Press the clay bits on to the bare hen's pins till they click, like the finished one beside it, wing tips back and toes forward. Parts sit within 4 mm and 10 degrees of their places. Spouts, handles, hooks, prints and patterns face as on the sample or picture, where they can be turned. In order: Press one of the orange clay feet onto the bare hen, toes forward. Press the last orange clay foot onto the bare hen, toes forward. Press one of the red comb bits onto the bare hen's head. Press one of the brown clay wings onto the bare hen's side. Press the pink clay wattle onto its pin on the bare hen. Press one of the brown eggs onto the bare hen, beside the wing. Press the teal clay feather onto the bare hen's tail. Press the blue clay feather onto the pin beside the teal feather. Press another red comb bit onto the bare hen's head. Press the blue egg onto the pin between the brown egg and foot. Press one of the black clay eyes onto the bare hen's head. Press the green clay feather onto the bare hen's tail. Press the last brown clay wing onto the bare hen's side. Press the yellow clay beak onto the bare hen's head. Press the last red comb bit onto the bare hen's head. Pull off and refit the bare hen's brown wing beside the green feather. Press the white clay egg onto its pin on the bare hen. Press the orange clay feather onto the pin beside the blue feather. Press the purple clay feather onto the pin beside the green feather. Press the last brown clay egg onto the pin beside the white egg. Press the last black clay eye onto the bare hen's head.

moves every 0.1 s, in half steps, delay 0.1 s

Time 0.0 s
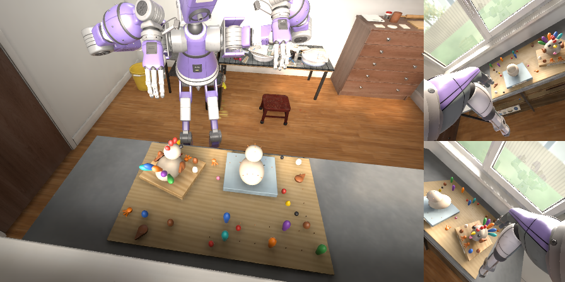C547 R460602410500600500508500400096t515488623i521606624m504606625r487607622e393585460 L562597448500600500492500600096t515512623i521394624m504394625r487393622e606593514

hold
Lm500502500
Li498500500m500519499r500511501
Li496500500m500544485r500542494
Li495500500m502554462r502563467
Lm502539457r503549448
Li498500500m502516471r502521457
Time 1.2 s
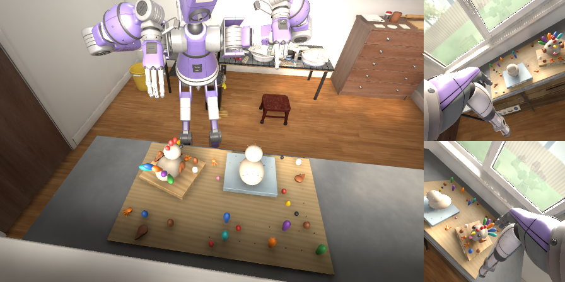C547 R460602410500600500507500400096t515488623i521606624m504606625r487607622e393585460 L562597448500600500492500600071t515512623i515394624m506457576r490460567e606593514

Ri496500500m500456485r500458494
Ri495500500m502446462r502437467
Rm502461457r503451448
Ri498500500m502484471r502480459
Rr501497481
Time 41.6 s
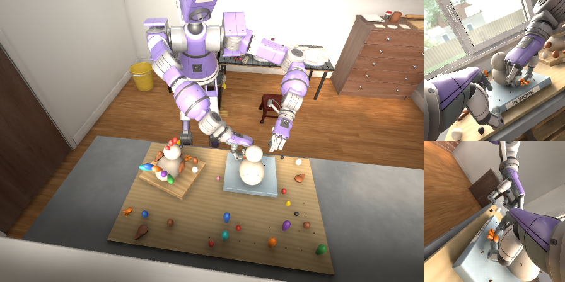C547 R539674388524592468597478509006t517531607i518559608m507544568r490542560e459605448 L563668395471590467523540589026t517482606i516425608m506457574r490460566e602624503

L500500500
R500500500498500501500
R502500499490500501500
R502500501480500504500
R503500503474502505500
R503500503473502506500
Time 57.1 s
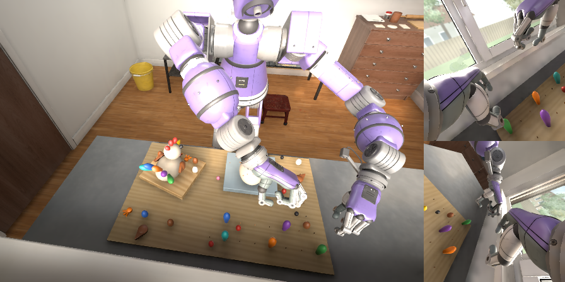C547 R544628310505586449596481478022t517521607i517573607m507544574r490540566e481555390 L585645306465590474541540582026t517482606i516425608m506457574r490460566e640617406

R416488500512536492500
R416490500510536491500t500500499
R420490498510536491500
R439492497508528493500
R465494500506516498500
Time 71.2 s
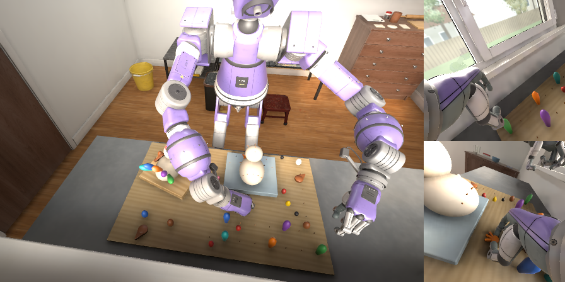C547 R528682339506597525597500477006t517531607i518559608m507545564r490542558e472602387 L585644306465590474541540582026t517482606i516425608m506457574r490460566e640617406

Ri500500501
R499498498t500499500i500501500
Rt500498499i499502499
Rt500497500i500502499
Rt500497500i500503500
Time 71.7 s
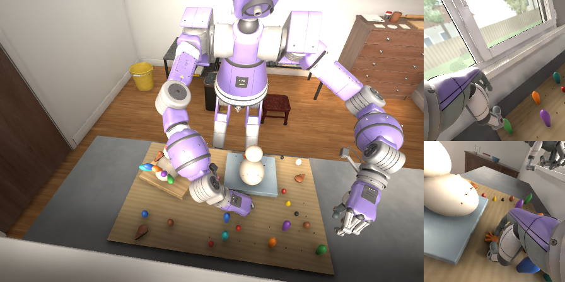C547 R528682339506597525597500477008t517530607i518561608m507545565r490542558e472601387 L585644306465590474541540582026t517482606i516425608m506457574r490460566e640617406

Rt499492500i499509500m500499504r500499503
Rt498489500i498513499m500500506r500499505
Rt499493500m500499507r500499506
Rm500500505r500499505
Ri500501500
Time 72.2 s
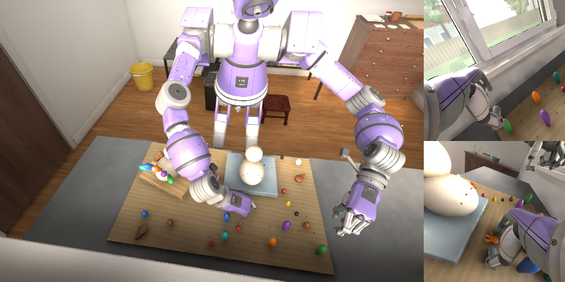C547 R528682339506597525597500477025t516518607i516574607m507544570r490541563e473601387 L585644306465590474541540582026t517482606i516425608m506457574r490460566e640617406

Rm500500502
Rr500500501
hold
R500492500
R499480498
R498466494
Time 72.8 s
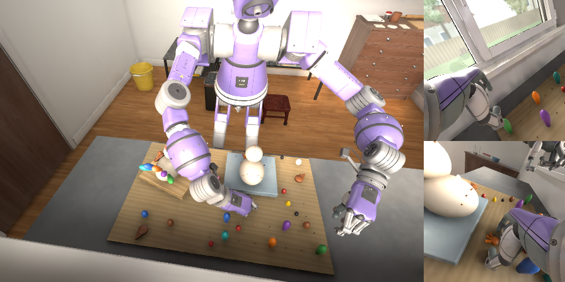C547 R528681339506597525597500477026t516518607i516575607m507544574r490540566e472601387 L585645306465590474541540582026t517482606i516425608m506457574r490460566e640617406

R498456492
R498454492
R498458494
R499472496
hold
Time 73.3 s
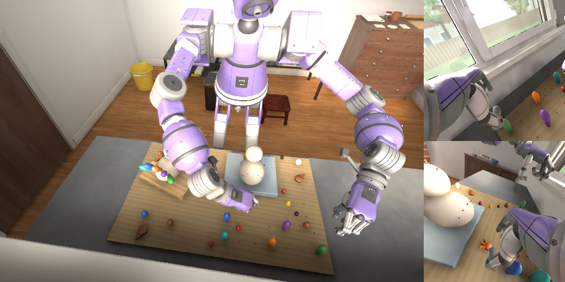C547 R527671337506597525597500477026t516518607i516575607m507544574r490540566e470594387 L585644306465590474541540582026t517482606i516425608m506457574r490460566e640617406

hold
hold
R500494500494500495500
R499486502489500491500
R497474503481502485500
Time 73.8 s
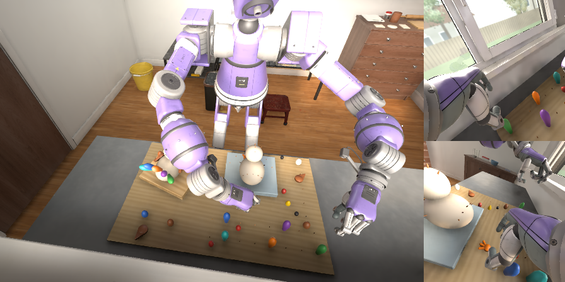C547 R527669337508597523597498477026t516518607i516575607m507544574r490540566e469593387 L585645306465590474541540582026t517482606i516425608m506457574r490460566e640617406

R495470506477504480500
R495464506473506479500e430482525
R495464506472508481500
R498462507468512484500
R498468507469516488500
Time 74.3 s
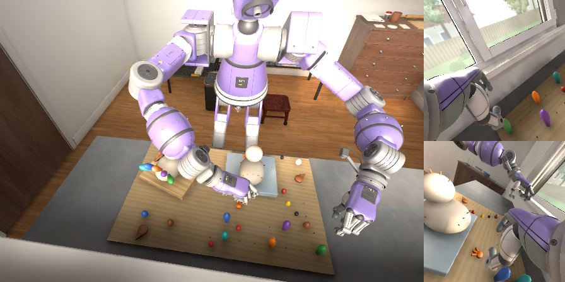C547 R527661337524597500594477475026t516518607i516575607m507544574r490540566e453589392 L585645306465590474541540582026t517482606i516425608m506457574r490460566e640618406

R500486508471518492500
R501508510472520498500
R503526510474524505500
R506532507478526511500
R508536506482524518500
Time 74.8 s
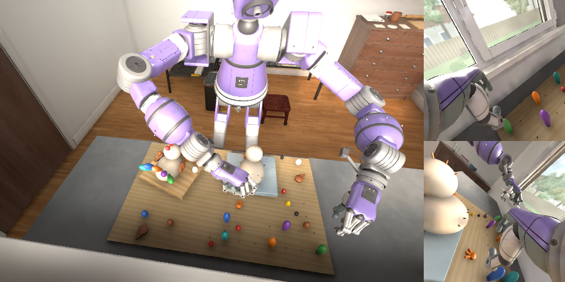C547 R527661339523593472588468465026t516518607i516575607m507544574r490540566e444585397 L585644306465590474541540582026t517482606i516425608m506457574r490460566e640618406

R505536503488522522500
R504536499491520528500e593448462
R504536499494520531500e599460467
R504536499499516534500e595470474
R504534499501512533500e584482481
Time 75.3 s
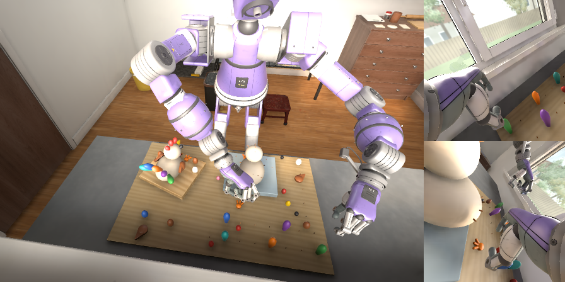C547 R528670339496592462586483451026t516518607i516575607m507544574r490540566e463573389 L585645306465590474541540582026t517482606i516425608m506457574r490460566e640618406

R504526499502508529500e563494488
R505522503504506520500e541502492
R502510501503502510500e520502496
hold
hold
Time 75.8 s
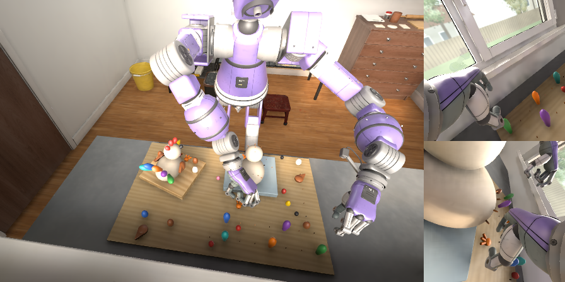C547 R528675339478591464585500447026t516518607i516575607m507544574r490540566e476571386 L585644306465590474541540582026t517482606i516425608m506457574r490460566e640618406

hold
hold
hold
R499510498t501505499i501495500
R496520495e493522498
R496528493i500495500e487534498
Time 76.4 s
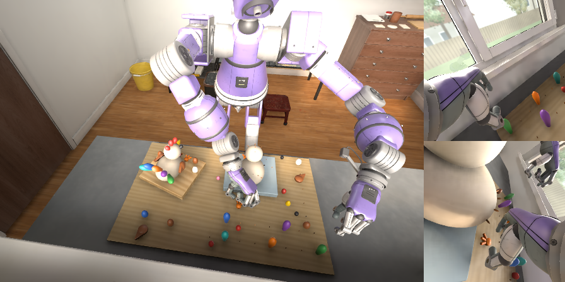C547 R528677338478591464585500447022t516521606i517572607m507544574r490540566e477571386 L585644306465590474541540582026t517482606i516425608m506457574r490460566e640617406

R493528492i500495500e481538499
R494524493i500495500e481536499
R496514495500502500500t500503500i500495500e485524500
R499508498t500504500i500495500e492514500
R499500498500500500500t500504500i500495500e496504501
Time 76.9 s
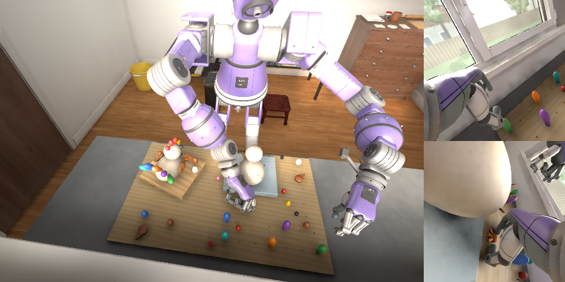C547 R526682337478591464584500446014t517525606i518564607m507544574r490540566e473580385 L585645306465590474541540582026t517482606i516425608m506457574r490460566e640618406

Rt501504500i501495500e498502501
Rt501503500i501495500
Rt500504500i500495500
R501502502t500499500i500499500
Rt500502499i500498498m500500499r500500498
Rm500500497r500500497
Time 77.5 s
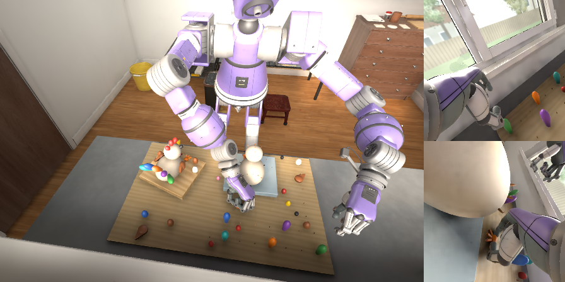C547 R526682337478591464585500447007t517529607i518559608m507544574r490540566e472580385 L585645306465590474541540582026t517482606i516425608m506457574r490460566e640617406

Rt501504498i501496498r500500497
Rt500502499i500497499m500500497r500500497
R500500500t500501500m500500497r500500497
R500492500m500500497r500501498
R500484500i501496499m500500497r500501498e492490502
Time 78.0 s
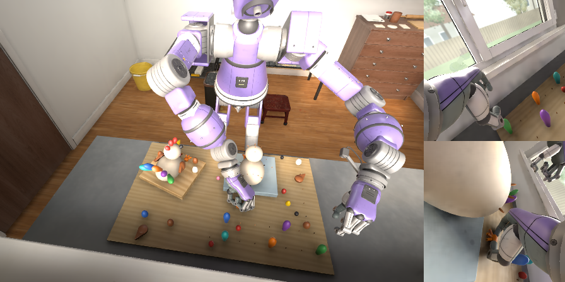C547 R526682337478591464585500447005t518531606i518559607m507544570r490540561e472580385 L585644306465590474541540582026t517482606i516425608m506457574r490460566e640617406

R502470501t500500499i501497499e485484505
R504456505e481478506
R508432514501498502500m500500501e474456512
R509412524501496502500r500500501e465448516
R513398531501492502500e464440521
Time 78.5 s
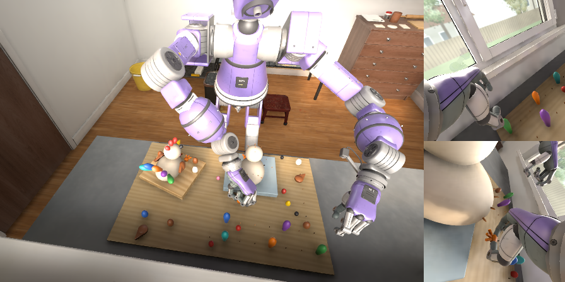C547 R527673338478591465585500447006t518530606i519559608m507544567r490541559e468575387 L585645306465590474541540582026t517482606i516425608m506457574r490460566e640617406

R516404541501492504500e466450520
R523400551501492504500e478444523
R530414566501492504500t500502500
R535428575501492504500t500503499i500496498m500500499r500500499
R540442586503494503500
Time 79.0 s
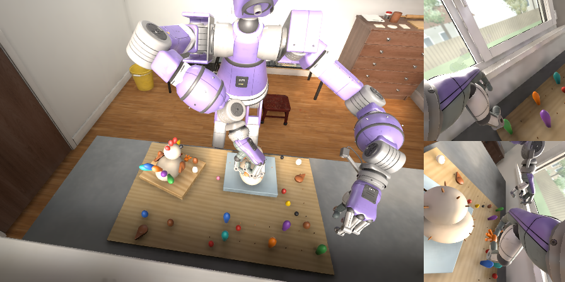C547 R532648350478590463588502453006t518530606i519559608m507544568r490541560e461560392 L585644306465590474541540582026t517482606i516425608m506457574r490460566e640617406

R546454591501494504500t500503498i501495498m500501498r500501498e534454509
R550470594501494504500i501495498m500501498e537480498
R552494597501492502500e539510484
R547516595501494502500m500500499r500500499
R537546591501494502500t499501499
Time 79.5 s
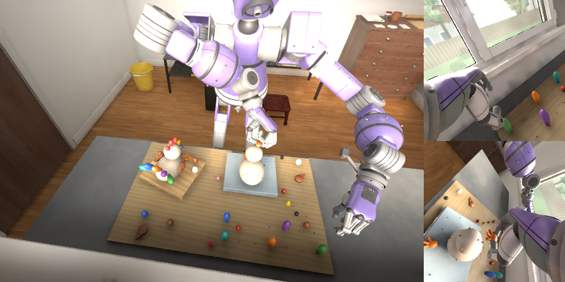C547 R544638373477590462591505458005t518532606i518559608m507545566r490542558e469553393 L585645306465590474541540582026t517482606i516425608m506457574r490460566e640617406

R527570578503494503500e554580463
R516592556502494501500t499502499e529624464
R508602533501494502500t500501499e500652473
R497604505501494502500t500500499i501496499m500500501r500500501e475656493
R492600486501494502500e457642509
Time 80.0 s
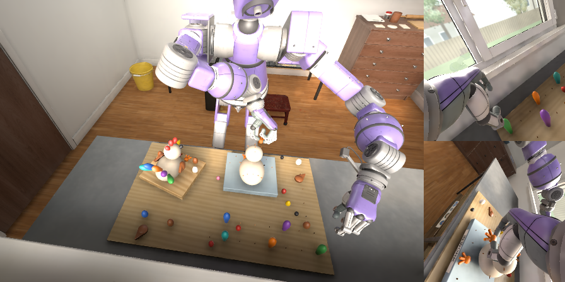C547 R550656390478590462593507463005t518532607i518559608m507545565r490542558e478577385 L585644306465590474541540582026t517482606i516425608m506457574r490460566e640617406

R490574474m500499502r500499502e457600517
R493552477t499502499i500497498e466570518
R497522484500498500500e483532511
Re493512504
Rt500501499
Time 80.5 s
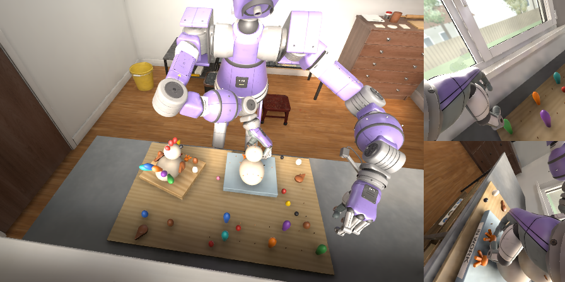C547 R549673386478590461594509466005t517531607i518559608m507544567r490541560e470600388 L585644306465590474541540582026t517482606i516425608m506457574r490460566e640617406

hold
Rm500500501r500500501
hold
R500500500492500502500e505512503
R502500499480500504500e510534507
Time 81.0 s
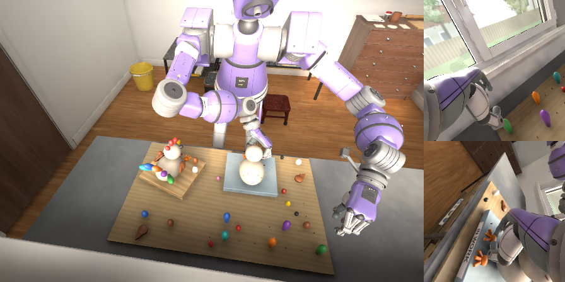C547 R549673386478589461594509466005t517531607i518559608m507543568r490541561e470601388 L585644306465590474541540582026t517482606i516425608m506457574r490460566e640617406

R504500501478502504500e511544509
R502502501e503538510
R502504499496500501500e497526509
R499506498e493522510
R499506498e494516508
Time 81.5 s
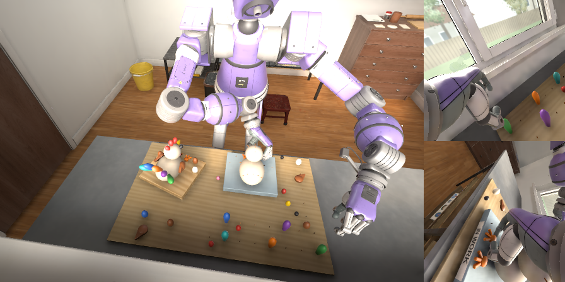C547 R549673385475584452593507465005t517531607i518559608m507544568r490541561e471609390 L585644306465590474541540582026t517482606i516425608m506457574r490460566e640617406

R500506500
R500508500
R500510500e496516507
R501510502500500500500e495520510
Rt502501499r500500499
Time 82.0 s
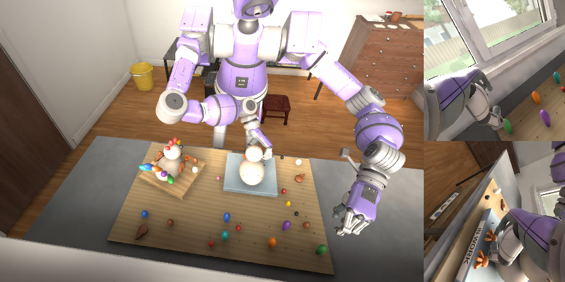C547 R549674385476584451593507465004t516532606i518559608m507544568r490541561e470612391 L585644306465590474541540582026t517482606i516425608m506457574r490460566e640617406

Rt502502499m500501499
Ri501496498m500501498r500501498
hold
R501504502m500500498r500501498
R501498502
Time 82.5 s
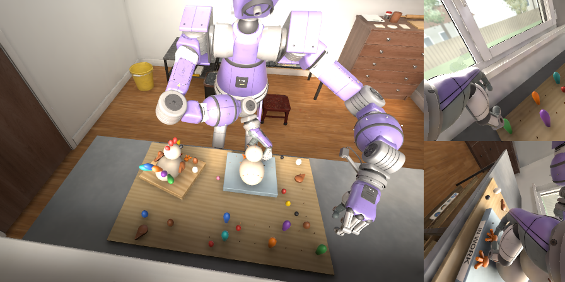C547 R549674385476584451593507465004t516532606i518559608m507545566r490542559e469613392 L585645306465590474541540582026t517482606i516425608m506457574r490460566e640617406

R500494500
R500490500
R500490500
hold
hold
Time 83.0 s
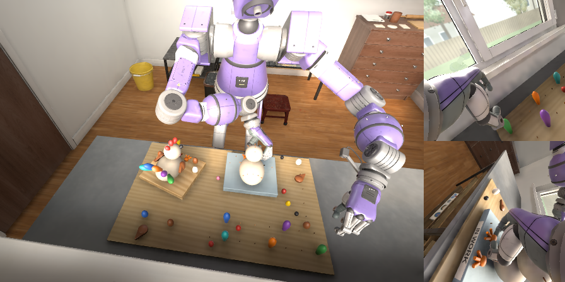C547 R549673385476584451593507465004t518532606i518559608m507544565r490542557e469612391 L585644306465590474541540582026t517482606i516425608m506457574r490460566e640617406

hold
R500500500501498504500
R500500500505494509500
R502500499508488514500
R502500499512484519500
R502500501514484521500
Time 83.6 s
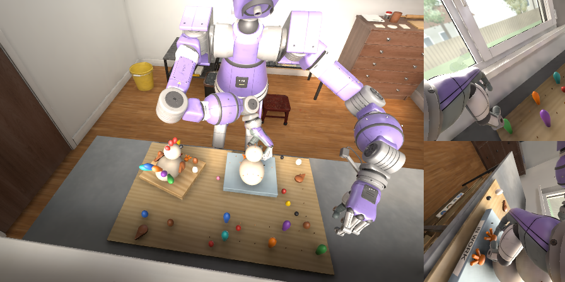C547 R549673385472584453594515471004t518532606i518559608m507544565r490542557e470610390 L585644306465590474541540582026t517482606i516425608m506457574r490460566e640617406

R500498500514484521500
R502498501511486517500
R500500500508492512500
R500500500504496505500
R500500500
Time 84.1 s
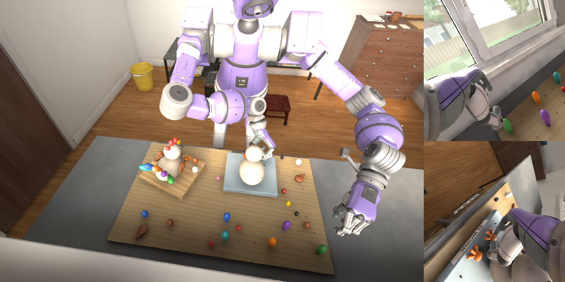C547 R549673386465583458594531483004t518532606i518559608m507544565r490542557e475603387 L585644306465590474541540582026t517482606i516425608m506457574r490460566e640617406

hold
hold
hold
R500500500497504511500e527492494
R500500500495508518500
R502502499496508514500
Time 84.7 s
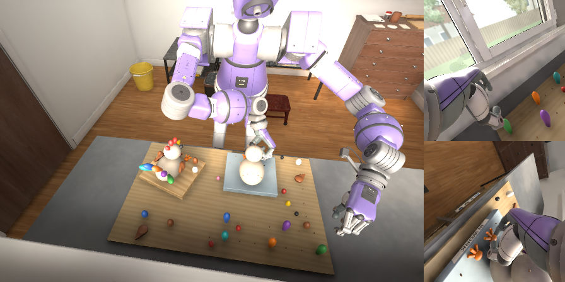C547 R549672386460581457592535482004t518532606i518559608m507544565r490542557e476603387 L585644306465590474541540582026t517482606i516425608m506457574r490460566e640617406

R502504499
R499506498
R500506500
R500506500
R500506500
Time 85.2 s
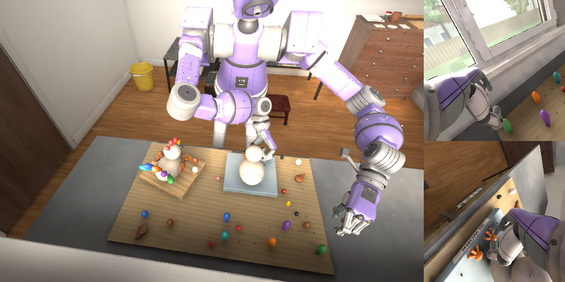C547 R549674386456579457590539478004t518532606i518559608m507544565r490542557e481603386 L585644306465590474541540582026t517482606i516425608m506457574r490460566e640617406

R500508500
R500508500
hold
hold
R498504501t500501499i500498499
Rt500501500i500501500
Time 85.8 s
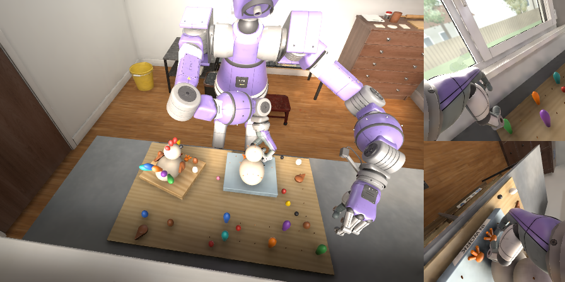C547 R549674385456579457590538478004t518532606i518559608m507544565r490542557e481604387 L585644306465590474541540582026t517482606i516425608m506457574r490460566e640617406

Rt500499500
Rt500498500i500502500
Rt500497500i500503500
Rt500497500i500504500
Rt499496500i499509501m500499503r500499503
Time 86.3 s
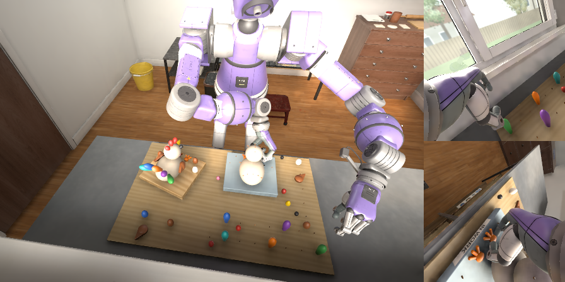C547 R549675385456579457590538479007t518530607i518559607m507544565r490542557e480604387 L585645306465590474541540582026t517482606i516425608m506457574r490460566e640617406

Rt500498499i499510501m500500506r500499505
Ri499511502m499500506r500499505
Rt500501500i499510502m499500505r500499505
Ri499510503m500500502
Ri498509503m500500502
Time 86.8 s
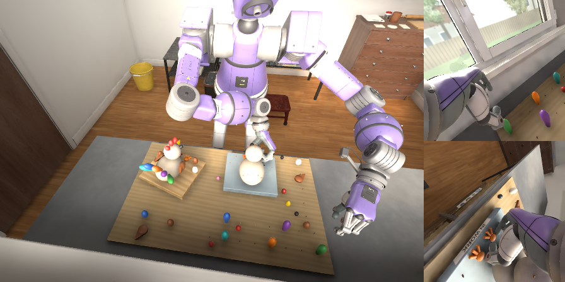C547 R548674385456579457590538478012t518527606i518564606m506544572r490541563e480604387 L585644306465590474541540582026t517482606i516425608m506457574r490460566e640617406

Ri499509503m500500502r500500501
hold
R502502499i499509503
R502498499
R502492499i499508503
R500484500
R500482500i500499500
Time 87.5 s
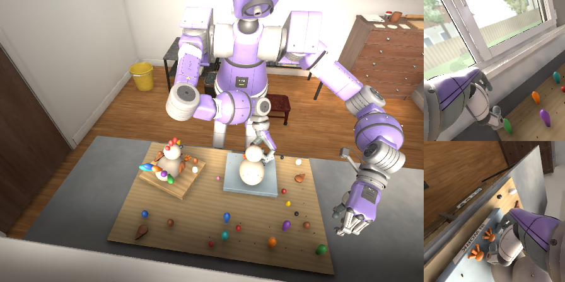C547 R549674386456579457590538479015t518527606i517572609m506544574r490541566e480603387 L585645306465590474541540582026t517482606i516425608m506457574r490460566e640617406

Ri501494498
Ri501493498
hold
hold
Rt500502500i500495500
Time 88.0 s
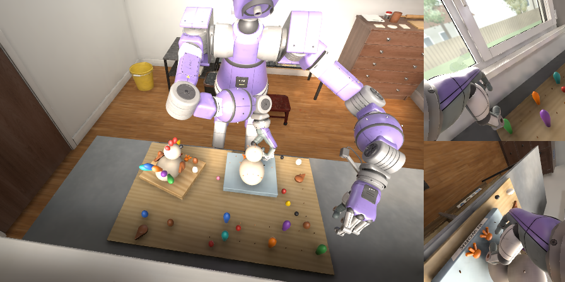C547 R548671386456579457590538479013t518527606i517567608m506544574r490541566e480602386 L585644306465590474541540582026t517482606i516425608m506457574r490460566e640617406

R498502501i500495500
Rt500502500i501495500
Rt500503500i501494500
Rt500503500i501494500
Rt500503500i500494500
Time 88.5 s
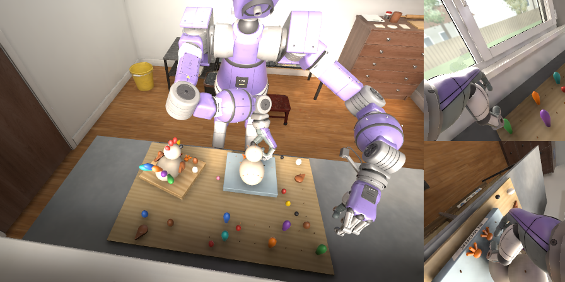C547 R548671386456579457590539479005t517531607i518559608m506544574r490541566e480602386 L585644306465590474541540582026t517482606i516425608m506457574r490460566e640617406

Rt500503500i500494500
Rt500503500i501494499
Rt500503500
R500502500t500503500
R500504500t500504500
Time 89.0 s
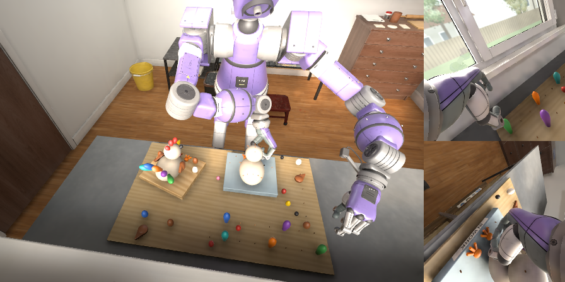C547 R548671386456579457590539479000t517536607i519551608m506544574r490541566e480602386 L585644306465590474541540582026t517482606i516425608m506457574r490460566e640617406

R500508500t500504500
R500512500t500505499
R500518500t500501499
R498524501t500502498i500498500m500500498r500500499
R496526499m500500497r500500497
